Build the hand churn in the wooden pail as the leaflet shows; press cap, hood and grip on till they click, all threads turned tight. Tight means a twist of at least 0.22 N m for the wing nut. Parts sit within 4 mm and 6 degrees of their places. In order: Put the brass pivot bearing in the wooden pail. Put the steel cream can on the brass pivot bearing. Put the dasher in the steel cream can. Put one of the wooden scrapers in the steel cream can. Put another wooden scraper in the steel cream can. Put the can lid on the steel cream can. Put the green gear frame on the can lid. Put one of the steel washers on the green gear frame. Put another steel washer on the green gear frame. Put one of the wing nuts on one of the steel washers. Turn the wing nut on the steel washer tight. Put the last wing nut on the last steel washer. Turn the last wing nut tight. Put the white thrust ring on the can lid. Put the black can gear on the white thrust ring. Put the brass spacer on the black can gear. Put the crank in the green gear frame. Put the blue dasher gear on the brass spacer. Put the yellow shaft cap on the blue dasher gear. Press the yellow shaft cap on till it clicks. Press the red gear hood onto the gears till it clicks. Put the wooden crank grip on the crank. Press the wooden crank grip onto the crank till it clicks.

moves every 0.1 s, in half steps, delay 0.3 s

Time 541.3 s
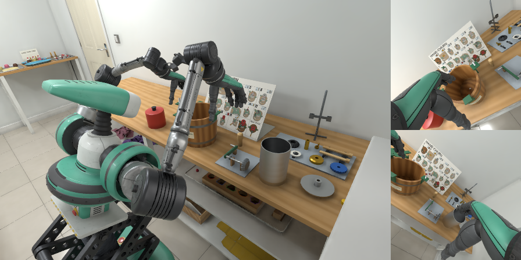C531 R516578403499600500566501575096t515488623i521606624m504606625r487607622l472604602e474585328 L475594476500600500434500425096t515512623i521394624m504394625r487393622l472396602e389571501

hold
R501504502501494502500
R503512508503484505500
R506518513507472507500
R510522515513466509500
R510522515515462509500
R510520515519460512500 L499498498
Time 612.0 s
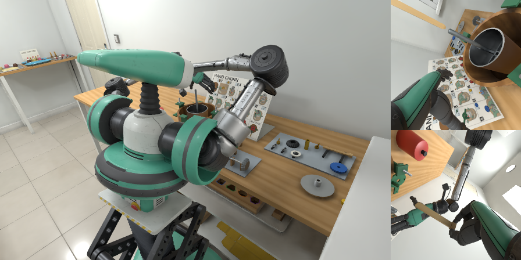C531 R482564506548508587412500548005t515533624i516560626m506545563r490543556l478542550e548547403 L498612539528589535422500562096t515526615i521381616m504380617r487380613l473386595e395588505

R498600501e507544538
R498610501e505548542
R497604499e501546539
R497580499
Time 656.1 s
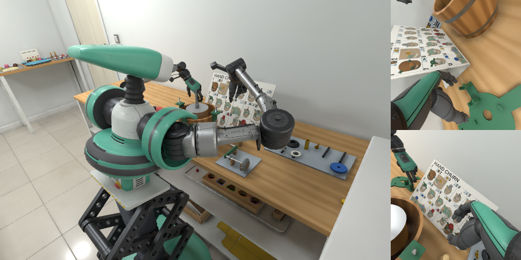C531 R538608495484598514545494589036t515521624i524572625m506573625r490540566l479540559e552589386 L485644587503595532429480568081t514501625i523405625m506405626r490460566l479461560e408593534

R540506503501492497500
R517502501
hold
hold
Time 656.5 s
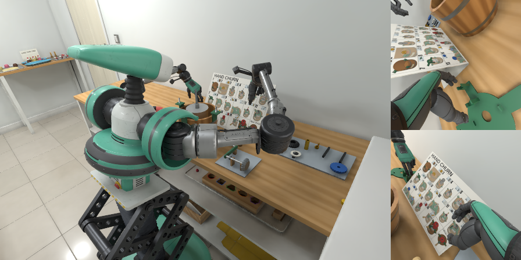C531 R558613496487599510529494595036t515521624i524572625m506573625r490540566l479540559e552592387 L485646587503595532429479568081t514501625i523405625m506405625r490460566l479461560e408594534

hold
L500518500
L499536498
L499552498
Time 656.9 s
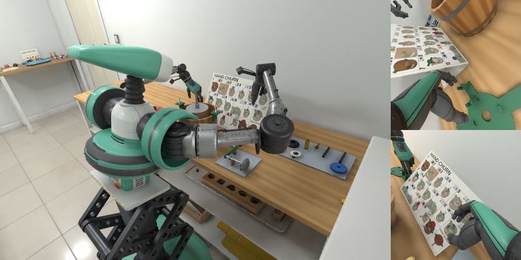C531 R560613496487599511528493596036t515521624i524572625m506573625r490540566l479540559e552592387 L485645587503595532429479567081t514501625i523405625m506405625r490460566l479461560e408594534

L500552500500498500500i500502500m500501500
L500542500t501498500m500502500
L499526498t501487501i500507501m500507500r500500498l500500498
L499512498t500499500i500501500m500501500r500500501l501500500
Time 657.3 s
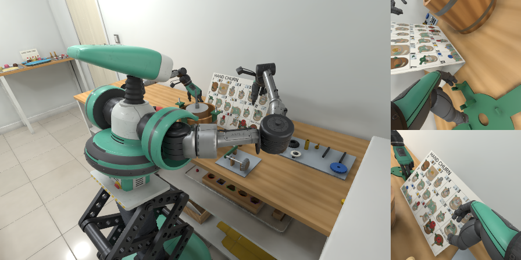C531 R560613496487599511528493596036t515521624i524572625m506573625r490540566l479540559e552592387 L485653587503595532429479567081t514501625i523405625m506405625r490460566l479461560e408597534

Lt500491500i500505500m500505499r500500499l500500499
Lt500506499i500497500m500497500r500500501l500500501
Lt500504499i500501500m500502500
Lt500501499i500503500m500505500
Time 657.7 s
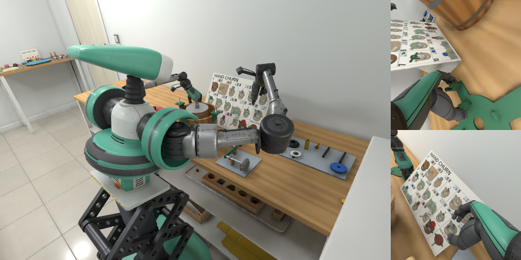C531 R560613496487599511528493596036t515521624i524572625m506573625r490540566l479540559e552592387 L485658587503595532429479567071t515495625i523409626m506409626r490460566l479461559e408600534

Li500503500m500505500
Lt500496500i500503500m500505500
Lt500495500i500498500m500499500
Lt500495500
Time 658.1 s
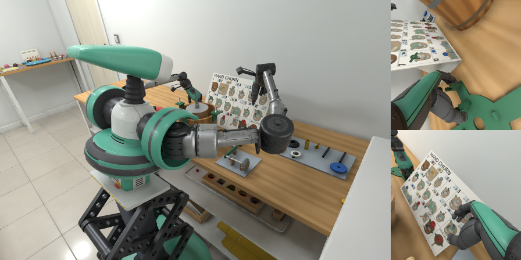C531 R560613496487599511528493596036t515521624i524572625m506573625r490540566l479540559e552592387 L485658587503595532429479567071t515497625i523411626m506411625r490460566l478461560e408600534

hold
Lt500489500i500506500m500507499r500500499l501500499
Lt501477498i499513500m500514498r500500497l501500497
Lt502466494i499518499m500519497
Lr500500497l501500497
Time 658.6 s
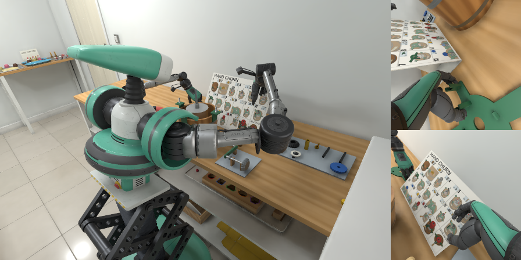C531 R560613496487599511528493596036t515521624i524572625m506573625r490540566l479540559e552592387 L484658587503595532429479567065t515491624i523410626m506412625r490460566l478461560e408600534

Lt502466492i499518498m500519496r500500497l501500498
Ll501500498
L500500500501500502500r500500497l500500498
hold
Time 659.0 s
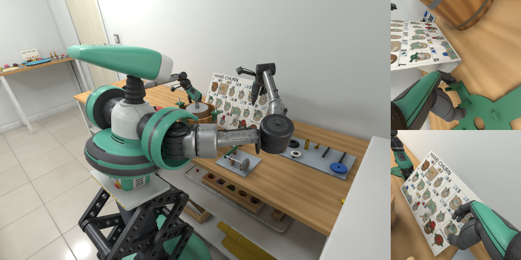C531 R560613496487599511528493596036t515521624i524572625m506573625r490540566l479540559e552592387 L485658587503595532429480567061t515489625i523413626m506414625r490460562l479461556e408600534

Li499517499r500499497l500500498
L500494500
L500476500501502502500
L498450497501504502500r500499498l500499499e495472503
L491414482502512499500
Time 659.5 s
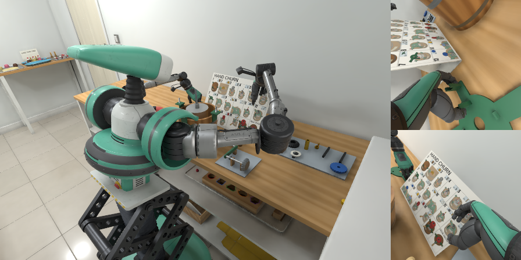C531 R560613496487599511528493596036t515521624i524572625m506573625r490540566l479540559e552592387 L485658587503595532429479567060t516489624i523413625m506414625r490460559l479461554e408600534

L481390462503520501500
L473384442501530502500t500466493r499499499l500499499
L469390428501536502500
L468398416501540502500e447464498
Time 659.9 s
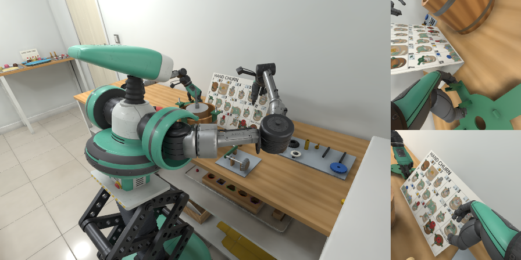C531 R561613497487599511528493596036t515521624i524572625m506573625r490540566l479540559e552592387 L484650586504595532431480570060t517489624i523413625m506414625r490459557l479460552e406596534

L470400410501542502500e458464498
L474402406501546502500e469468496
L476406402499548503500e483472496
L480408401499550503500t499466493r500499500l500499500e492474495
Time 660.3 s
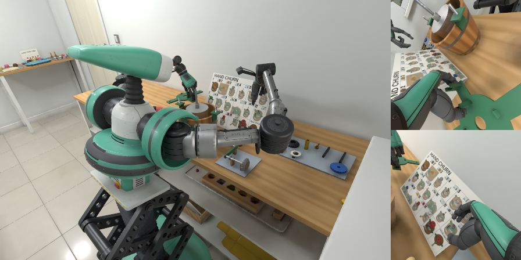C531 R560613497487599511528493596036t515521624i524572625m506573625r490540566l479540559e552592387 L479629573512594531449479584060t517489624i523413625m506414625r490458556l478459551e395589535

L484410399501552502500e502470496
L488414394501552502500
L493416391501552502500
L497418391501552502500
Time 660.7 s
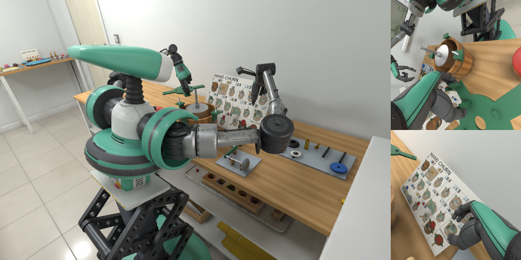C531 R560613496487599511528493596036t515521624i524572625m506573625r490540566l479540559e552592387 L474610553521595525479479595060t517489624i523413625m506414625r490458556l478459551e390583534

L502422390500550500500
L507428387500548500500e541462493
L512430384500546500500
L517438381501542502500
